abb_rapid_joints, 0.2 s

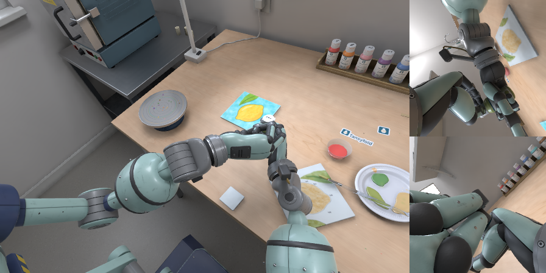R joints 26 16 -35 87 92 -21 28, 606 43 892, 3 100 1, 100 -3 -1, 12, tips 15 8 124, 20 35 73, 6 34 72, -9 30 67. L joints 22 5 -38 115 -8 -51 -58, 592 -20 938, 95 20 -24, -21 98 -2, 7, tips 19 -36 122, 21 -56 124, 9 -59 124, -10 -42 57. Torso joints 357. Camera 296 -185 1354, 36 51 -78, 65 -74 -18
T_ROB_R: MoveAbsJ [26.3,16.1,-35.0,86.7,92.0,-20.8,27.5], vmax, fine, tool0;
T_ROB_R: g_MoveTo 12.2;
T_ROB_R: Set_thumb [14.7,7.5,124.4];
T_ROB_R: Set_index [19.8,35.3,73.5];
T_ROB_R: Set_middle [6.0,34.1,72.1];
T_ROB_R: Set_ring [-8.7,30.5,66.9];
T_ROB_L: MoveAbsJ [21.6,4.8,-38.3,114.5,-7.6,-51.3,-58.1], vmax, fine, tool0;
T_ROB_L: g_MoveTo 7.2;
T_ROB_L: Set_thumb [19.1,-35.8,121.9];
T_ROB_L: Set_index [20.9,-56.5,123.8];
T_ROB_L: Set_middle [9.1,-59.4,124.4];
T_ROB_L: Set_ring [-9.9,-42.4,56.9];
Set_torso [357.3];

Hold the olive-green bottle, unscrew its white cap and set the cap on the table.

T_ROB_R: MoveAbsJ [25.5,16.2,-35.0,87.6,91.1,-19.4,27.5], vmax, fine, tool0;
T_ROB_R: g_MoveTo 14.3;
T_ROB_R: Set_thumb [14.6,7.4,124.4];
T_ROB_R: Set_index [19.7,36.7,66.9];
T_ROB_R: Set_middle [6.7,36.4,67.7];
T_ROB_R: Set_ring [-9.5,34.2,61.3];
T_ROB_L: MoveAbsJ [22.1,5.0,-38.2,113.8,-7.4,-51.1,-58.4], vmax, fine, tool0;
T_ROB_L: g_MoveTo 0.0;
T_ROB_L: Set_thumb [18.1,-52.8,114.9];
T_ROB_L: Set_index [21.9,-51.5,120.8];
T_ROB_L: Set_middle [6.1,-51.4,119.4];
T_ROB_L: Set_ring [-9.9,-41.3,59.9];
